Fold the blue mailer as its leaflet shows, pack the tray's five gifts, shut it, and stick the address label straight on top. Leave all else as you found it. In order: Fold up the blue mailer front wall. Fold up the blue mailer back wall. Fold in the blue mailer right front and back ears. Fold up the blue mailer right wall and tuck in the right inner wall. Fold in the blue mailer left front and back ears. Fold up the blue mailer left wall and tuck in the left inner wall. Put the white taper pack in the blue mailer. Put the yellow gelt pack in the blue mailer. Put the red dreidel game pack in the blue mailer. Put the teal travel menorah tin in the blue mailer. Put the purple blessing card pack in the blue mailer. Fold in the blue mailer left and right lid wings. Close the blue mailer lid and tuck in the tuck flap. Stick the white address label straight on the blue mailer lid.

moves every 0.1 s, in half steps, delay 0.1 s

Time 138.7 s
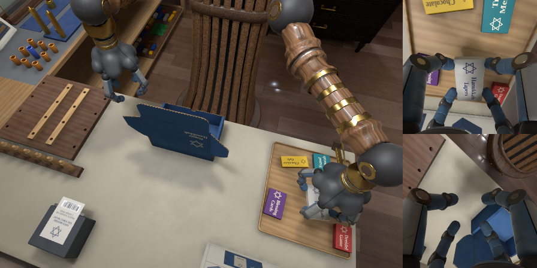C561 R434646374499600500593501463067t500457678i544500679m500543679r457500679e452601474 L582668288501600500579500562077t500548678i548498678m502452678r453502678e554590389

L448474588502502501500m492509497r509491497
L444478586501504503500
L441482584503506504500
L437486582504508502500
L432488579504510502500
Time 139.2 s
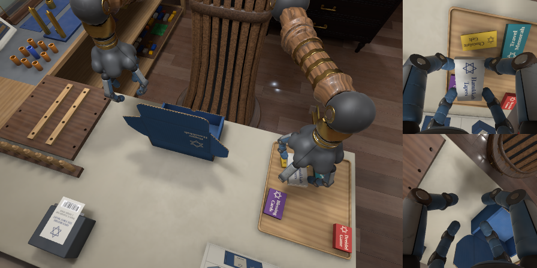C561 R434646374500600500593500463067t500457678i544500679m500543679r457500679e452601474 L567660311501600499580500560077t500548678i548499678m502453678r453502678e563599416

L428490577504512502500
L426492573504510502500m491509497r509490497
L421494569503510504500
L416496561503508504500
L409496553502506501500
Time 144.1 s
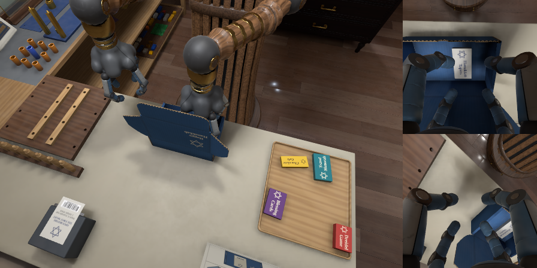C561 R434646374500600500593500463067t500457678i544500679m500543679r457500679e452601474 L500658347500600500587500549081t500550679i550500679m500450679r450500679e565601427

L602494476t500497499i495500499m500504499r505500499
L604500477t500499500i498500500m500501500r502500500e543500510
L601500478t500497499i496500499m500504499r504500499e541500509
L605500475500508500500t500500501i501500501m500500501r499500501
L603502474500516500500
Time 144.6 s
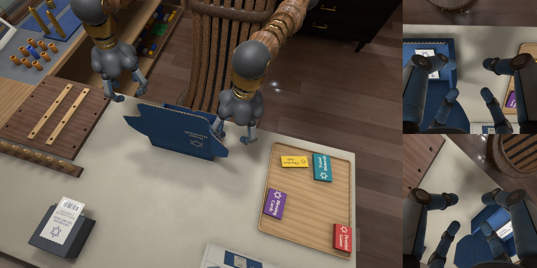C561 R434646374500600500593500463067t500457678i544500679m500543679r457500679e452601474 L527657340500600500588500548073t500546678i546500678m500454678r454500678e576601430

L590502476498524499500
L576504478498530499500i501500500r499500500
L562506482499534497500
L553506486499534497500
L546504486498534499500
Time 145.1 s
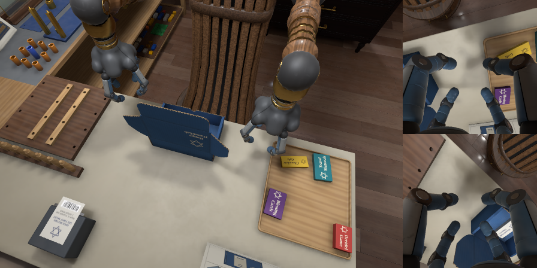C561 R434646374499600500593500463067t500457678i544500679m500543679r457500679e452601474 L549658334500600500598500522074t500547679i547500679m500453679r453500679e581601432

L542504486498536499500
L536504488498534499500
L534504489500534500500
L532504488500534500500
L532504488498534499500
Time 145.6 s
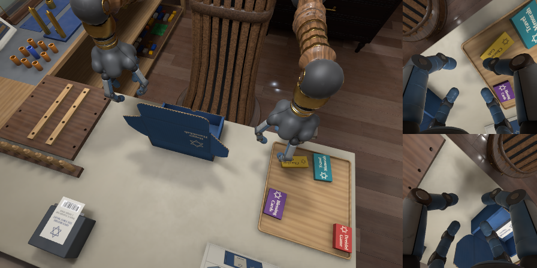C561 R434646374499600500593500463067t500457678i544500679m500543679r457500679e452601474 L560660330499600501599501488074t500547679i547500679m500453679r453500679e581601431

L531504489498534499500
L533504490499534497500
L531504489499534497500
L531504489498534499500
L531504489498536499500
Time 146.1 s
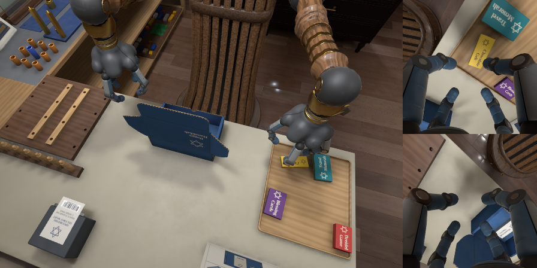C561 R434646374499600500593501463067t500457678i544500679m500543679r457500679e452601474 L569661326500600500590500456074t500547679i547500679m500453679r453500679e579601429

L531504489500536500500
L531504489500534500500
L528504490498532499500
L516502495498518499500
hold
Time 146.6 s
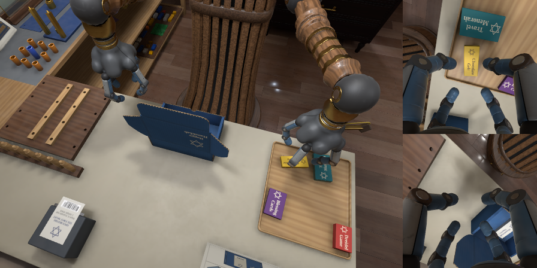C561 R434646374499600500593501463067t500457678i544500679m500543679r457500679e452601474 L577663323499600500571501429074t500547679i547500679m500453679r453500679e576601427

L501498503
hold
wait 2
L498498504
L496498503
hold
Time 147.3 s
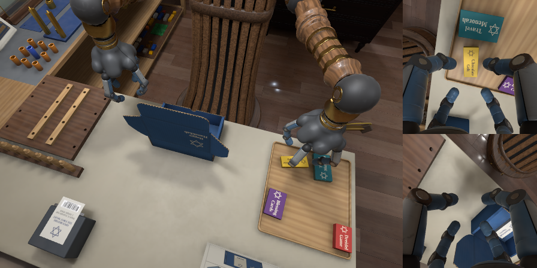C561 R434646374499600500593501463067t500457678i544500679m500543679r457500679e452601474 L577663323500600500571500429074t500547679i547500679m500453679r453500679e576601427

L499498502500502500500
hold
hold
L502534501
L503568499
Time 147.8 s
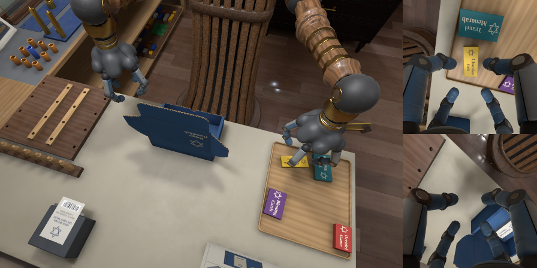C561 R434646374499600500593501463067t500457678i544500679m500543679r457500679e452601474 L576663323500600500570500429074t500547679i547500679m500453679r453500679e576601427

L501570498
L500556500
L502544501
L501534503
L499518502
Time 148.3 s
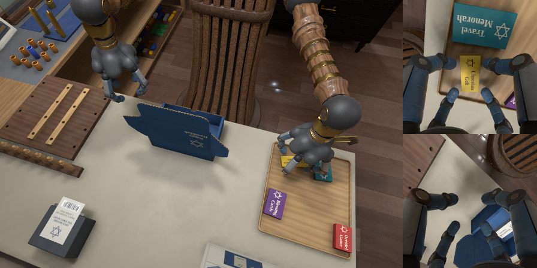C561 R434646374499600500593501463067t500457678i544500679m500543679r457500679e452601474 L577680322500600501570501429074t500547679i547500679m500453679r453500679e575601426

hold
hold
Lt500496500i497500500m500503500r503500500
Lt500494500i491500500m500509500r509500500
Li489500500m500507500r511500500
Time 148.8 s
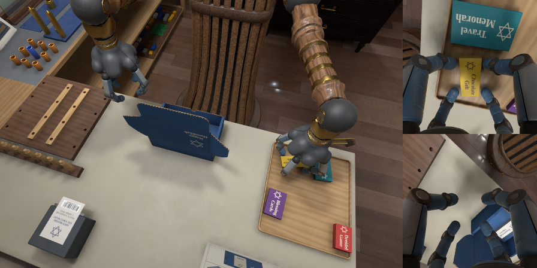C561 R434646374499600500593500463067t500457678i544500679m500543679r457500679e452601474 L577682322500600500570500429072t500545679i547500679m500454679r454500679e575601426

Lt500494500i495500500m500506500r505500500
Lt500494500i495500500m500502500
Lt500496499i495500498m500506498r505500498
Lt500493496i489501495m500513495r512500495
Lt500491495i485502493m499517493r516499493
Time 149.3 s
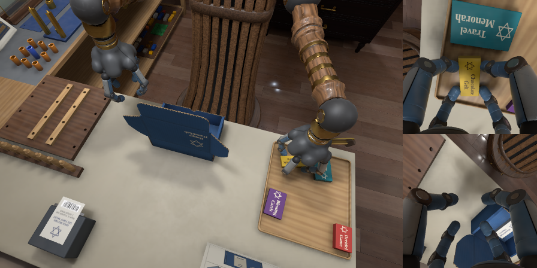C561 R434646374499600500593500463067t500457678i544500679m500543679r457500679e452601474 L577682322500600500570500429060t500539679i539499679m501460679r461501679e575601426

Li486502494m498514494
L501498503i488504496m496511496r511496496
Li490506497m494509497r510494497
Lt500492497i491508497
hold
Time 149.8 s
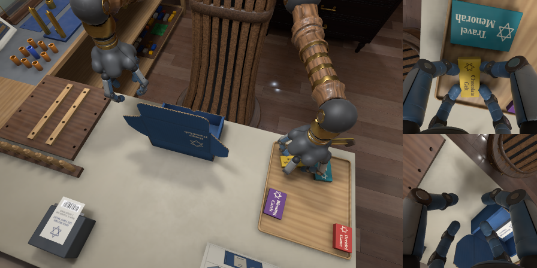C561 R434646374499600500593501463067t500457678i544500679m500543679r457500679e452601474 L577682322500600500570500429053t500538678i535496677m503465677r465503677e575601426

L499492502i490510496m493509496r510493496
L499466502
L498436504i490511496m492509496r510492496
L481422515
L462422525500498500500e526500514
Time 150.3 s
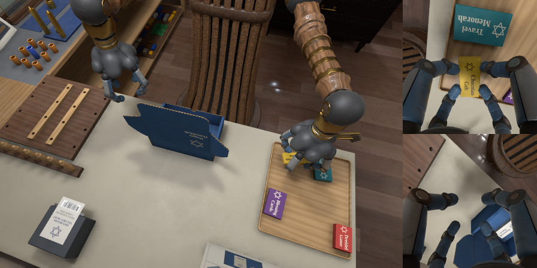C561 R434646374499600500593501463067t500457678i544500679m500543679r457500679e452601474 L576673322500600500570500429054t500538678i535497677m503465677r465503677e576601427

L451438528500488500500i490511496m491509497r511491496
L446458528502476501500
L455476523502468501500m490509497r511490496
L465486515502466501500
L473494512502466501500
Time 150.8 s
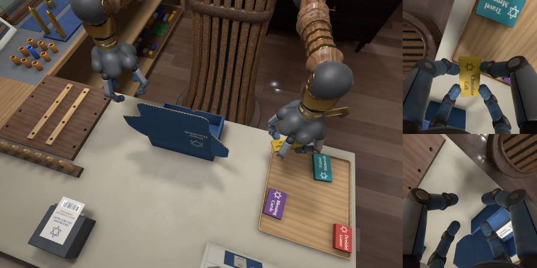C561 R434646374500600500593500463067t500457678i544500679m500543679r457500679e452601474 L564660329501600499583499444054t500538678i535497677m503465678r465502678e583601431

L476496510502466501500i491511496m489510496r511490495
L478496511501466503500
L478494511501466503500
L478496511500466500500
L477496508500466500500
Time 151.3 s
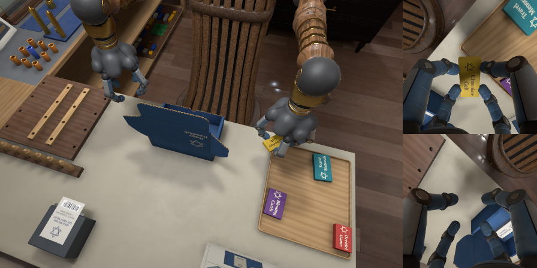C561 R434646374499600500593501463067t500457678i544500679m500543679r457500679e452601474 L557659331500600500597500474054t500538678i535497677m503465678r465502678e583601432

L476496510502466501500
L476496510502466501500
L475496512500466500500
L473496512500464500500
L468496512500466500500
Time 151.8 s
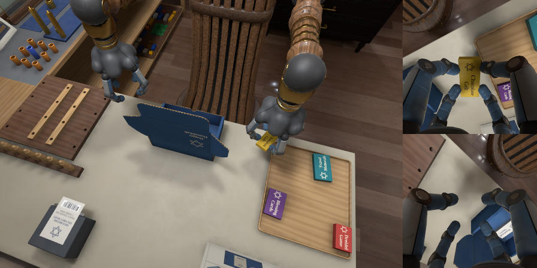C561 R434646374499600500593500463067t500457678i544500679m500543679r457500679e452601474 L550659333500600500600500508054t500538678i535497677m503465678r465502678e582601432

L464496512500466500500
L457496515499466502500
L449494518499466502500
L432496520502470501500
L414496524502476501500
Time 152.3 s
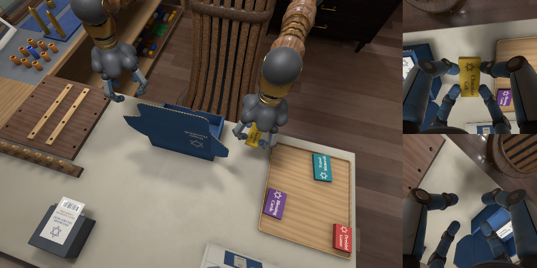C561 R434646374499600500593501463067t500457678i544500679m500543679r457500679e452601474 L538658337500600500591500541054t500538678i535497677m503465678r465502678e580601432

L405496528500486500500
L402498529
L403500527
L403498527
L403498527
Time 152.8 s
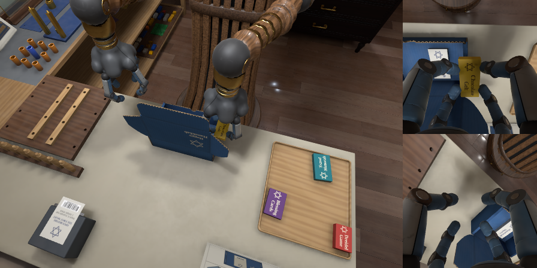C561 R434646374499600500593500463067t500457678i544500679m500543679r457500679e452601474 L511658344501600500587500549054t500538678i535497677m503465678r465502678e572601429

L403498527
L402498526
L403498527
L403498527
L411498525e440490492
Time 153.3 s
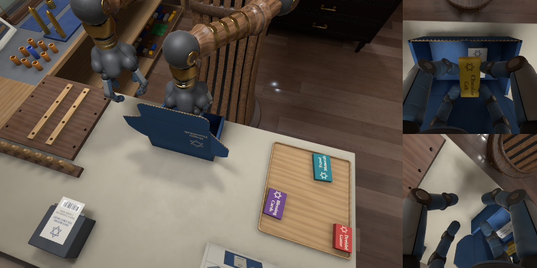C561 R434646374499600500593500463067t500457678i544500679m500543679r457500679e452601474 L484658351501600500587499548054t500538678i535497677m503465678r465502677e558600425

L446496516
hold
L504498502
hold
hold
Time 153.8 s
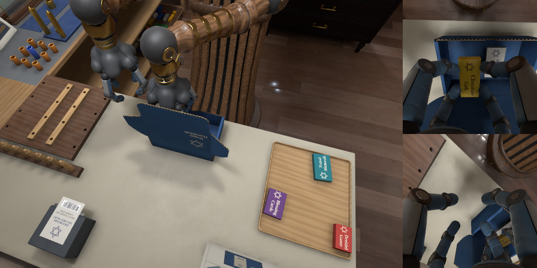C561 R434646374500600500593500463067t500457678i544500679m500543679r457500679e452601474 L474658354500600500587500548054t500538678i535497677m503465678r465502677e550599424

hold
L503500499
hold
hold
L504498502
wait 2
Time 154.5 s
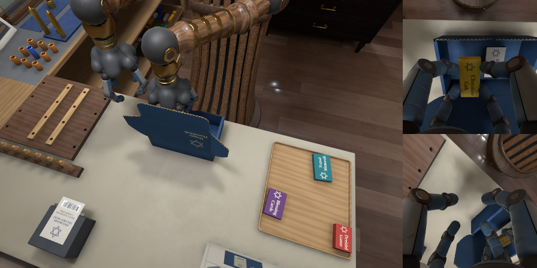C561 R434646374500600500593500463067t500457678i544500679m500543679r457500679e452601474 L474658354500600500588500548054t500538678i535497677m503465678r465502677e551599424

L500540500
L496582498
L497596496
L500588496
L501566498
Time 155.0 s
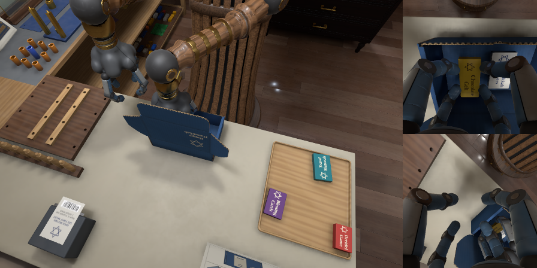C561 R434646374500600500593500463067t500457678i544500679m500543679r457500679e452601474 L473675353501600501588499548054t500538678i535497677m503465678r465502677e550598423

L502540501t501493497i493508497m492508497r508493497
L502518501t500498499i497503499m497503499r503497499
Lt500501500i501500500m500499500r499500500
Lt500501500i501500500
Lt500502500i502501500m499498500r498499500
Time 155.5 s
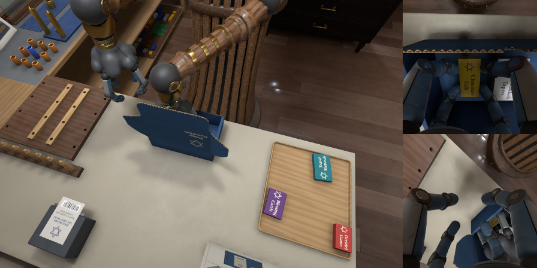C561 R434646374500600500593500463067t500457678i544500679m500543679r457500679e452601474 L473683353500600500588500548056t500539678i536496678m504464678r464504678e549598422

Lt500502500i503501500m499497500r497499500
Lt500503500m499497500r497499500
Li503501500m499497500r497499500
Lr499499500
Lt500499500m499498500
hold
Lm500499500
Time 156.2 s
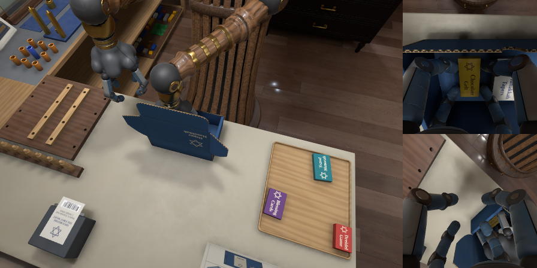C561 R434646374500600500593500463067t500457678i544500679m500543679r457500679e452601474 L473683353500600500588500548063t500541678i540497678m502459678r460502678e549598423

hold
L504492502
L503454504i499500500
L503414506i499500500
L512398507t500501500i501501500m499499500r498499500
L527404501t500504501i505502501m498496501r495499501
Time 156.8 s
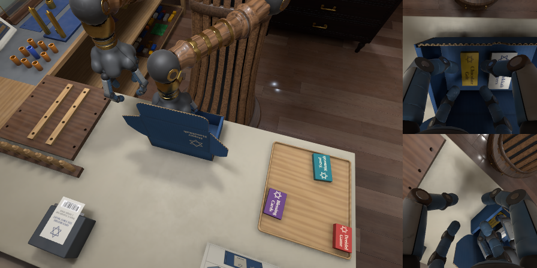C561 R434646374500600500593500463067t500457678i544500679m500543679r457500679e452601474 L474670353500600499588501548063t500541678i540497678m503459678r460502678e551599423

L555430491t500509501i510502501m498491501r490499501
L583460482i509502501r491499501
L599482477
L605494475t500502500i503501500m499497500
L606500476
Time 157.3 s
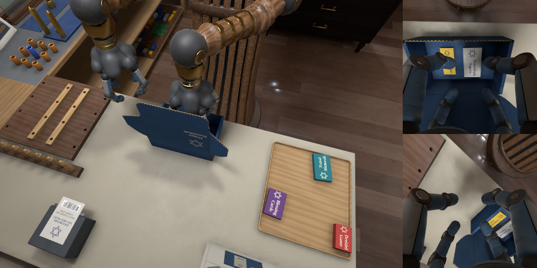C561 R434646374500600500593500463067t500457678i544500679m500543679r457500679e452601474 L493657349500600500588501548080t500550679i550499679m501450679r450500679e561600426

L604500477
L604500477
L602500476
L601500473
L599500470
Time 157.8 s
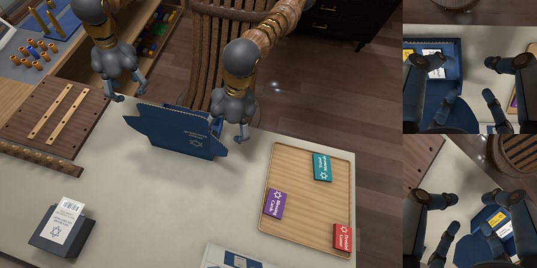C561 R434646374500600500593500463067t500457678i544500679m500543679r457500679e452601474 L521657342500600500588500548082t500550679i550500679m500449679r450500679e574601430

L596500461
L593502455
L588502448
L581502439
L574504431
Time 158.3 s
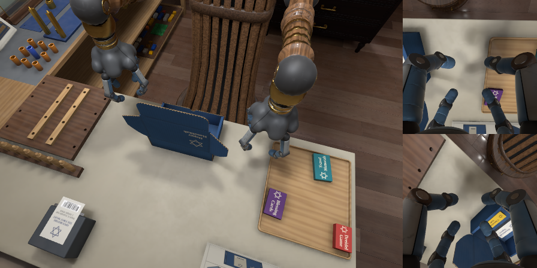C561 R434646374499600500593500463067t500457678i544500679m500543679r457500679e452601474 L547658329499600501588500548082t500550679i550500679m500449679r450500679e576601429

L570504426
L565504422e435488435
L563504418e432482424
L560504419e440476417
L565504419497500496500e455470412
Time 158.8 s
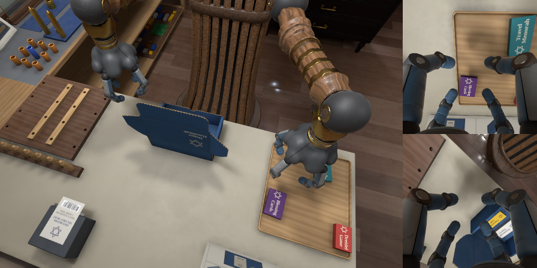C561 R434646374499600500593501463067t500457678i544500679m500543679r457500679e452601474 L566660307499600501588501548082t500550679i551500679m500449679r450500679e560599413

L563504418
L563502418
L563502418
L563502418
L563502418
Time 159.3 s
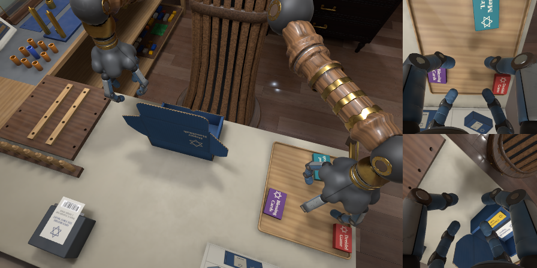C561 R434646374499600500593501463067t500457678i544500679m500543679r457500679e452601474 L584662285499600501588500548082t500550679i551500679m500449679r450500679e554588386

L561502417
L561502417
L558500422
L537498454496502498500
L512494486
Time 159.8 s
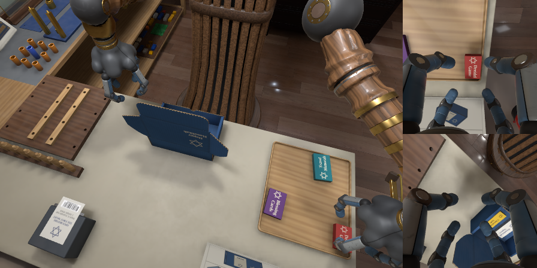C561 R434646374499600500593501463067t500457678i544500679m500543679r457500679e452601474 L600663263499600501588500548082t500550679i551500679m500449679r450500679e564572360

hold
hold
L496498503
hold
L500514500
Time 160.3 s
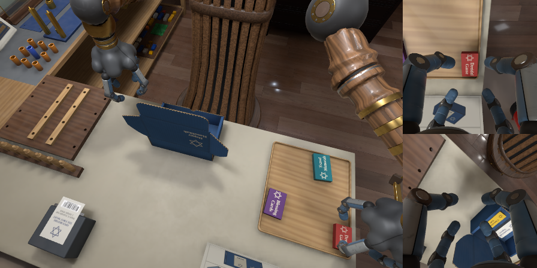C561 R434646374499600500593500463067t500457678i544500679m500543679r457500679e452601474 L601663262500600500588500547082t500550679i551500679m500449679r450500679e566571358

L500542500
L500558500
L497552501498500499500
L497538501
L499530502
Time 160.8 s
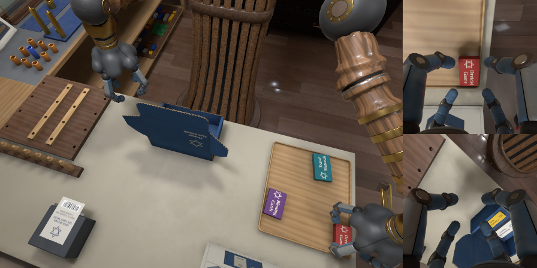C561 R434646374499600500593501463067t500457678i544500679m500543679r457500679e452601474 L601676262500600500588500547082t500550679i551500679m500449679r450500679e571568355

L498522504t500498500i498500500m500502500r502500500
L495510504t500495498i494500498m500507498r507500498
L492500507t500499500i499500500m500501500r501500500
L485496510t500496499i495500499m500505499r505500499
L482496513t500501501i501500501m500499501r499500501
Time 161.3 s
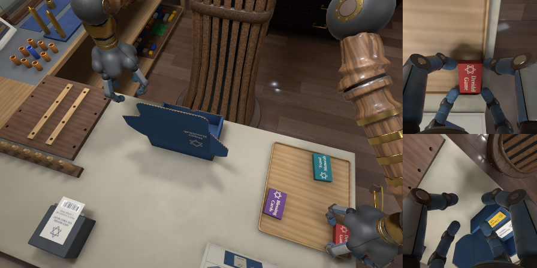C561 R434646374499600500593501463067t500457678i544500679m500543679r457500679e452601474 L600680262500600500588500547075t500548678i547500678m500453678r453500678e573567354

L478498515t500498500i498500500m500503500r503500500e477508508
L479500514t500495499i493500499m500507498r507500498
L485500510i493500498m500507498r507500498
L493504508t500497499i496500499m500504499r505500499
L497510505i500501500m499501500r501499500
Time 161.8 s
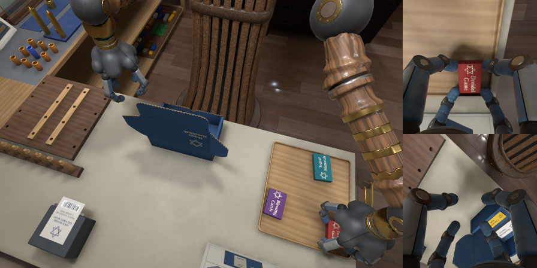C561 R434646374499600500593501463067t500457678i544500679m500543679r457500679e452601474 L595681264500600500588500547067t500544678i543499677m500457677r457501677e568571358

L497510505t500501501i502501501m499500501
L498504504m499499501r499498501
hold
Lt500501500i501501500m499499500r498498501
Lt500498499i497501499m499504499r504498499
Lt500494498i491501498m499509497r509499497
Lt500491497i487500496m500513496r514500495
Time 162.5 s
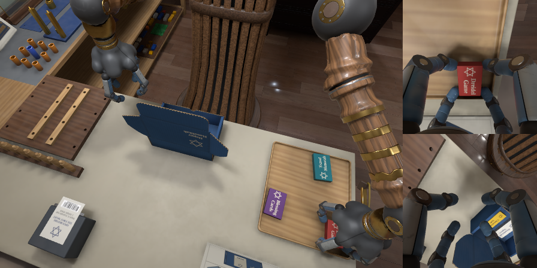C561 R434646374499600500593501463067t500457678i544500679m500543679r457500679e452601474 L595682265500600500588500547069t500545678i544500678m500456678r456500679e568570357

hold
Lm498511496r511498496
Li491504497m496508497r509496497
Li492506497m494507497r508495497
Lr508494497
Li492506497
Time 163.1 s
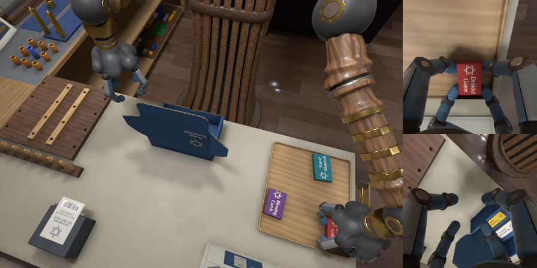C561 R434646374499600500593501463067t500457678i544500679m500543679r457500679e452601474 L595683265500600500588500547060t500541677i539497677m503462677r461503677e568570357

hold
Li493507498m493507498r509493497
L497494505
Li492508497m492506498
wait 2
L499464502i492509497m492507497r509492497
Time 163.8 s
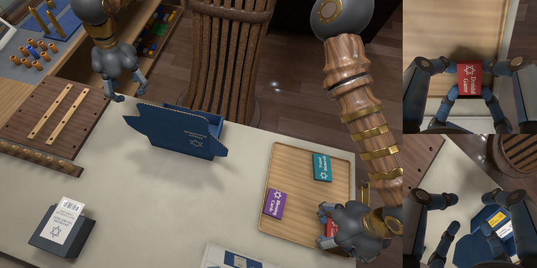C561 R434646374499600500593501463067t500457678i544500679m500543679r457500679e452601474 L595682265500600500588500547060t500541677i540498677m503461677r461503677e568571358

L496432507
L484430530t500494498i492510497m491507497r509491497
L470442554
L458458573
L451470585
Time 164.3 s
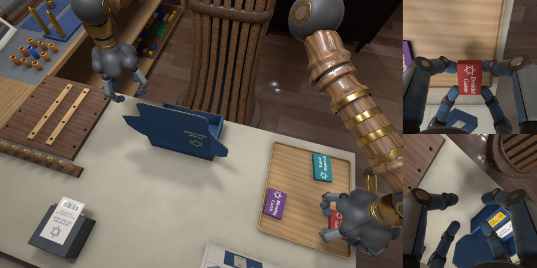C561 R434646374499600500593501463067t500457678i544500679m500543679r457500679e452601474 L592669270500600499588500547060t500541677i540498677m503461677r461502677e559579369

L447478592e473548592
L447480592m490507497r509490496
L444482590
L442484589
L439488587
